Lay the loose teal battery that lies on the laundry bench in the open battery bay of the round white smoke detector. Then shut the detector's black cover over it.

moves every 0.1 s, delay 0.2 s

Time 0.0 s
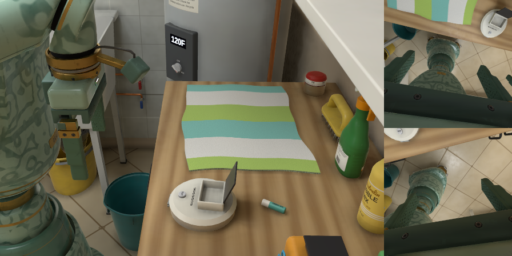C533 R463590370500600501498501400110e413545319 L488548455500600500498500400110e453514515

hold
R508502504500501500500
R522506509500503499491e521496508
R536510515500505498500 L500500501
R545513518500507497486
R549513520500508496500
R549514520500509496485 L499499500
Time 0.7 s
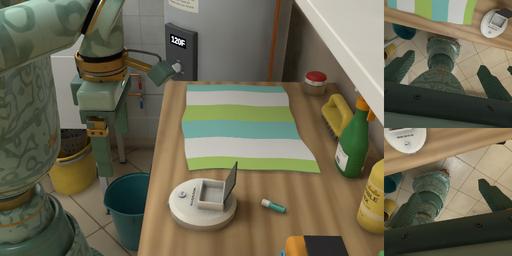C533 R471593373501600500493500400101e421543322 L488548455500600500498500400110e453514515

R549514520500510495500
R550514519500511495486
R550513519499511495500
R549513519499511495489
R549514520499511495500
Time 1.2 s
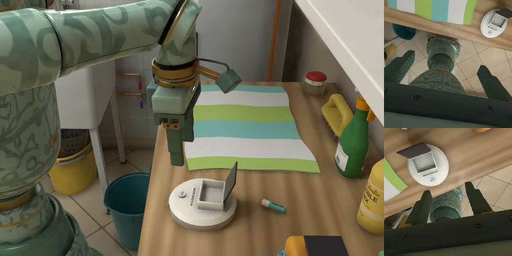C533 R497600383506600499476500403058e441539335 L488548455500600500498500400110e453514515

R549516519499511495500
R547521519499510496500
R544526517499509496500
R539533515499509496500
R533539513499508496500
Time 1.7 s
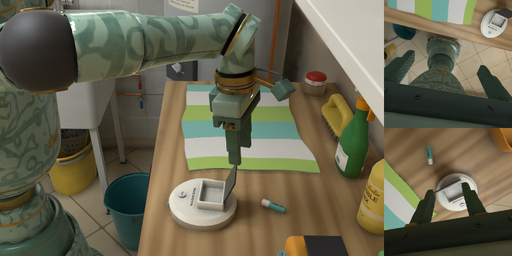C533 R523609393511599494458499409047e459543354 L488548455501600500498500400110e453514515

R525540510499505497500
R516536507
R509525504
R503511501
hold
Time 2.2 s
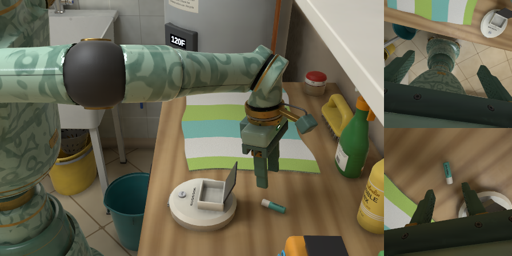C533 R539630399513599491448499415047e469558370 L488548455500600500498500400110e453514515

R499499500500500499500
hold
R500500500500500500488
R502506497500501500500
R505516493500502500493e502510504
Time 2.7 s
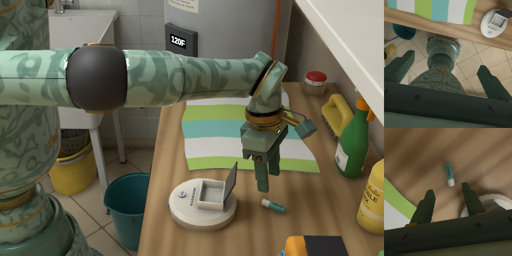C533 R539631399515599491448500415045e470559370 L488548455500600500498500400110e453514515

R506524492e502515505
R506527493500501499500e503517506
R505522496500501499500
R503516498
R501509499
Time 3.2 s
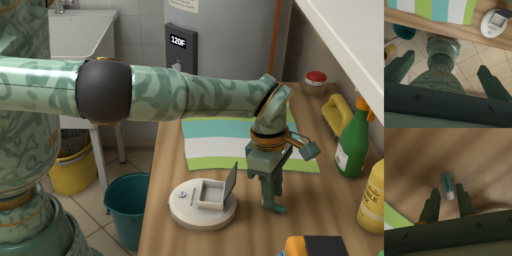C533 R542640396514599491446500416028e471565373 L488548455500600500498500400110e453514515

hold
hold
R499499500500500500480
hold
hold
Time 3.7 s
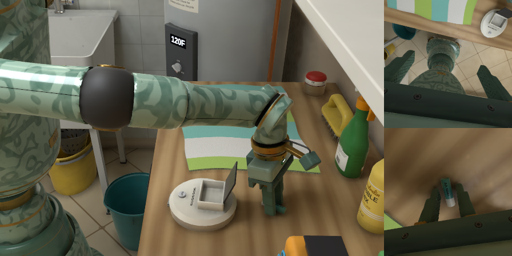C533 R542645395515598490446500416023e471569374 L488548455500600500498500400110e453514515

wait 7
R497486501500498500500
R496473502500493500500
R495466502500484500500
R495468502500475500500
R496470502500471500500
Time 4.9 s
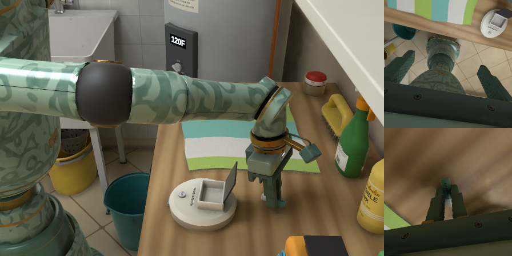C533 R542641395515598491448500415013e470565372 L488548455500600500498500400110e453514515

R496473502500470501500
R494476502500470501500e495489489
R493477502500470500500e494492487
R490479501500470500500e493494485
R487482500500470500500
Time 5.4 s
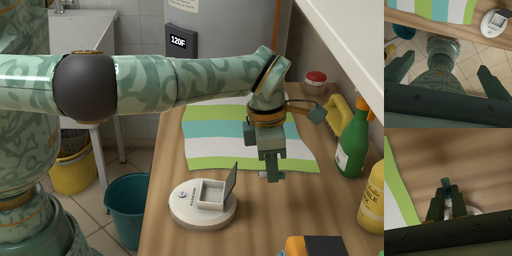C533 R539625397517598499498500400013e467558364 L488548455500600500498500400110e453514515

R484485500500470500500
R481488500500471500500
R478492499500471501500
R477496498500470501500
R476499498500470501500
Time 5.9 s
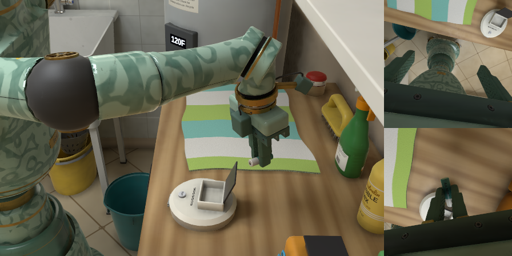C533 R532616397516598509551499414013e463557354 L488548455500600500498500400110e453514515

R475500498500470500500
R473500497500470500500
R471501496500471501500
R471501497500473501500e488502485
R473501497500477501500
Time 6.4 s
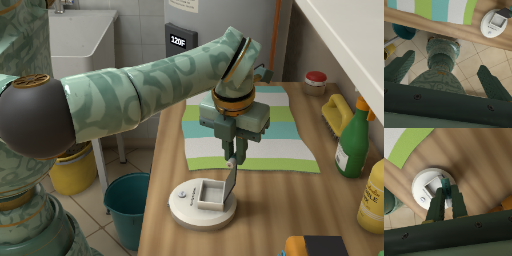C533 R520615396509598515589499454013e457560345 L488548455500600500498500400110e453514515

R483501498500486500500
hold
hold
hold
R501513503
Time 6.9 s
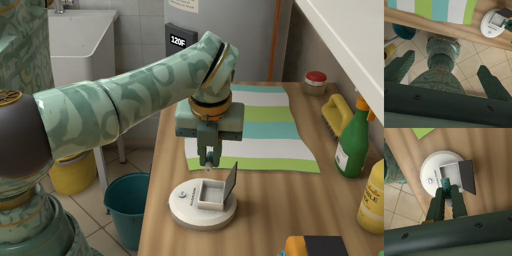C533 R509616395503598517599499485013e453561339 L488548455500600500498500400110e453514515

R502526505
R503535505
R503535503500500500500
R501529501
R500520501
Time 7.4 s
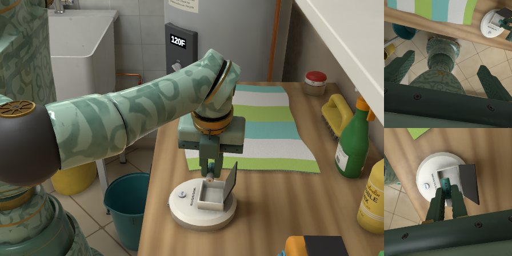C533 R510625396503599517599500485013e454566340 L488548455500600500498500400110e453514515

R500515501
R499513500
R499507500
hold
hold
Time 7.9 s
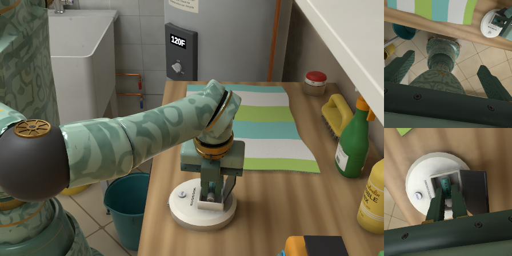C533 R511637396502599517599500485013e455572341 L488548455500600500498500400110e453514515

R500500500500500500510
R500500500500500500505
hold
hold
R499498500
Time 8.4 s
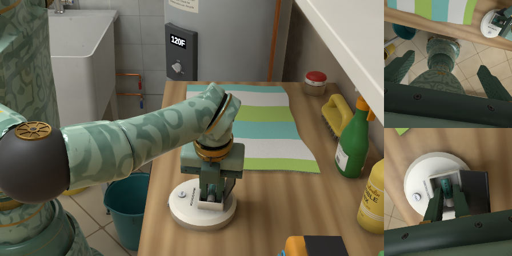C533 R511637396503599517599500485018e455572341 L488548455500600500498500400110e453514515

R499491500
R500483500
R500472500
R501465500
R505462499
R510465498
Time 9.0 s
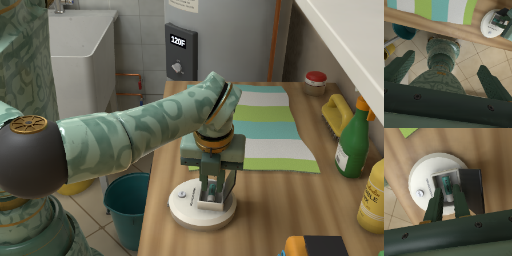C533 R511631396503599517599500485018e455569341 L488548455500600500498500400110e453514515

R522477497e509487513
R533489495
R537498494
R533505494
R521513497
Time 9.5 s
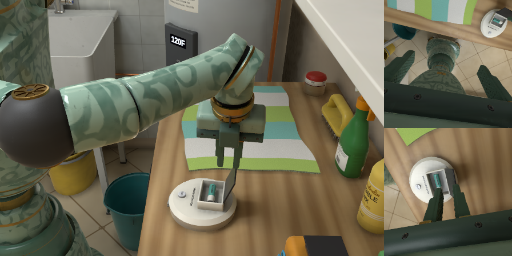C533 R518617395503598517599500485018e458562346 L488548455500600500498500400110e453514515

R510519499
R503515499
hold
hold
hold
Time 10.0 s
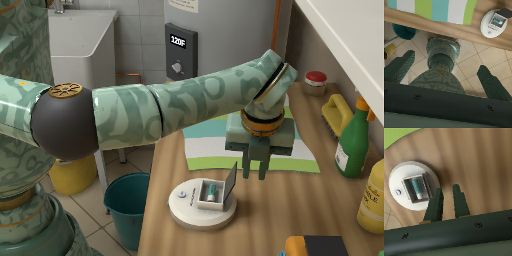C533 R530622393502599517599501485018e463566354 L488548455500600500498500400110e453514515

R491500501
R482501502
R477501502
R477501502
R478504503
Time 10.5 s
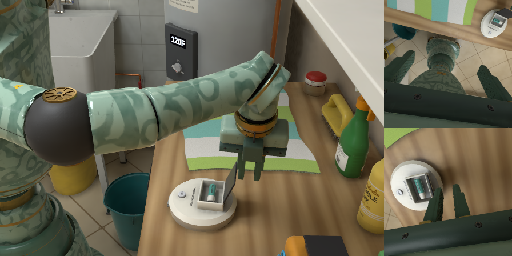C533 R528623393503599517599500485018e461566350 L488548455500600500498500400110e453514515

R479506503
R480510503
R483513502e493502491
R487515502
R492514502
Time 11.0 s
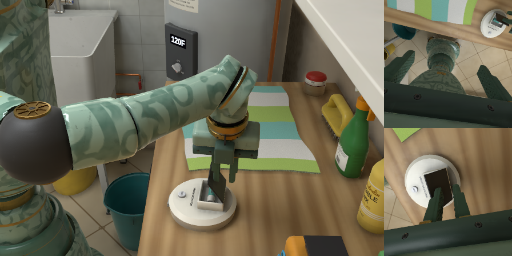C533 R516625395503599517599500484018e456567343 L488548455500600500498500400110e453514515

R495512501
R497509500
R498505500
hold
hold
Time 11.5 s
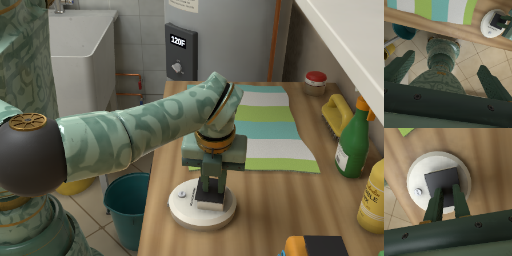C533 R511633395503599517599500485018e455569341 L488548455500600500498500400110e453514515

R499490499
R499478498500500500540
R499466495500500500540
R498462493500500500540
R498465493500500500540
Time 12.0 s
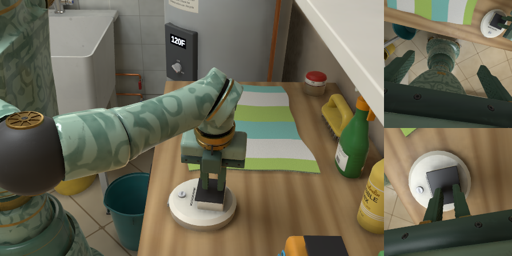C533 R511629395503599517599500485029e454568340 L488548455500600500498500400110e453514515

R499472494500500500540
R499484497
R499494499
hold
hold
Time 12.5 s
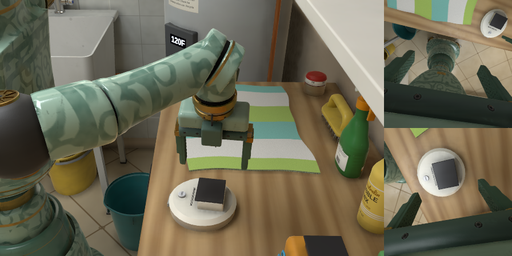C533 R511613392503598517599500484100e452560339 L488548455500600500498500400110e453514515

hold
hold
hold
hold
hold
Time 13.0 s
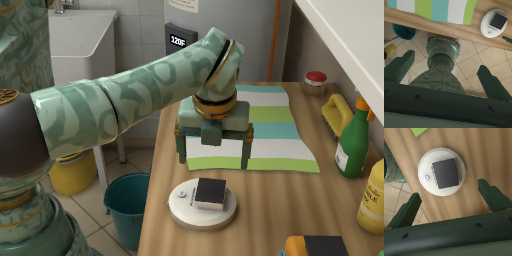C533 R511613392503598517599500484100e452560339 L488548455500600500498500400110e453514515

hold
hold
hold
hold
hold
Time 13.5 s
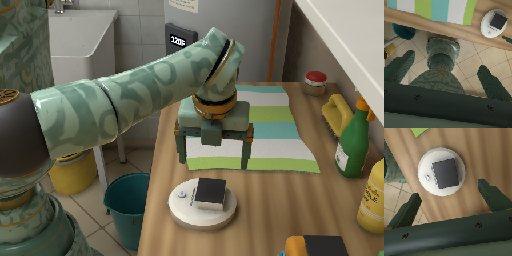C533 R511613392503598517599500484100e452560339 L488548455500600500498500400110e453514515

done
